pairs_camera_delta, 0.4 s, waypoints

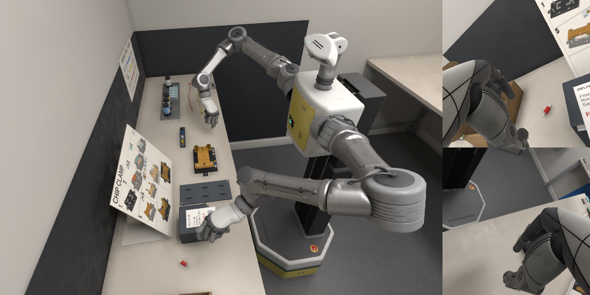R -63 -132 1333, -20 74 64, 60 61 -51, 21, tips 14 25 134, 17 77 135, 7 47 80, -11 43 71. L -33 289 796, -27 81 52, 84 -7 54, 34, tips 14 -16 125, 16 -86 127, 7 -47 80, -11 -43 71. Base. Camera 891, -2 -74 -67

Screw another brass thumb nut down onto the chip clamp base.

R: position x=+3 y=-54 z=+73 rotation rx=+7.5 ry=-29.1 rz=-31.5 thumb thumb_x=+0 thumb_y=+0 thumb_z=+0 index index_x=+0 index_y=+0 index_z=+0 middle middle_x=+0 middle_y=+0 middle_z=+0 ring ring_x=+0 ring_y=+0 ring_z=+0 | L: position x=+0 y=-1 z=+0 rotation rx=-0.1 ry=+0.0 rz=+0.0 grip=+1 thumb thumb_x=+0 thumb_y=+1 thumb_z=+0 index index_x=+0 index_y=+0 index_z=+0 middle middle_x=+0 middle_y=+0 middle_z=+0 ring ring_x=+0 ring_y=+0 ring_z=+0 | base forward=+0 left=+0 turn_left=+0.0
